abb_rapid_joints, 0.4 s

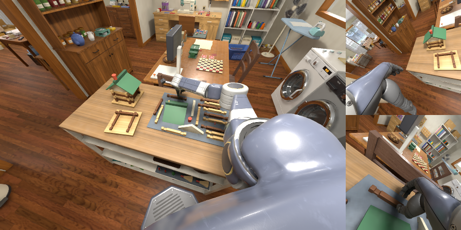R joints 40 75 -97 52 40 -59 76, 672 -399 61, 5 -5 -100, 71 -70 7, 23, tips 15 28 125, 24 66 125, 6 66 126, -10 40 66, -21 39 59. L joints 61 94 -41 97 78 -107 30, 465 305 427, 0 0 -100, -100 0 0, 96, tips 15 12 123, 21 -106 124, 4 -106 125, -13 -107 122, -28 -104 102. Torso joints 631. Base. Head -28 51. Camera 101 -36 646, 55 -30 -78, -47 -88 0
T_ROB_R: MoveAbsJ [39.9,74.5,-96.6,52.3,40.2,-58.7,75.7], vmax, fine, tool0;
T_ROB_R: g_MoveTo 23.2;
T_ROB_R: Set_thumb [15.0,27.8,124.6];
T_ROB_R: Set_index [24.0,65.7,125.4];
T_ROB_R: Set_middle [6.3,66.3,125.5];
T_ROB_R: Set_ring [-9.7,40.3,66.3];
T_ROB_R: Set_little [-21.0,39.1,59.3];
T_ROB_L: MoveAbsJ [60.9,94.1,-41.0,97.2,78.0,-107.4,29.8], vmax, fine, tool0;
T_ROB_L: g_MoveTo 96.0;
T_ROB_L: Set_thumb [15.1,12.0,123.1];
T_ROB_L: Set_index [21.1,-105.7,124.2];
T_ROB_L: Set_middle [4.0,-106.2,125.3];
T_ROB_L: Set_ring [-12.5,-106.9,121.5];
T_ROB_L: Set_little [-28.1,-104.4,102.2];
Set_torso [631.0];
Set_base [0.0,0.0,0.0];
Set_head [-28.2,51.3];

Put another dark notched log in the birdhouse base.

T_ROB_R: MoveAbsJ [39.4,73.9,-96.6,51.6,39.6,-58.6,76.4], vmax, fine, tool0;
T_ROB_R: g_MoveTo 23.6;
T_ROB_R: Set_thumb [15.1,27.9,124.6];
T_ROB_R: Set_index [24.0,66.4,125.6];
T_ROB_R: Set_middle [6.3,66.5,125.9];
T_ROB_R: Set_ring [-9.8,40.0,65.8];
T_ROB_R: Set_little [-20.7,39.1,59.5];
Set_base [-0.1,0.1,0.0];
Set_head [-28.1,51.2];
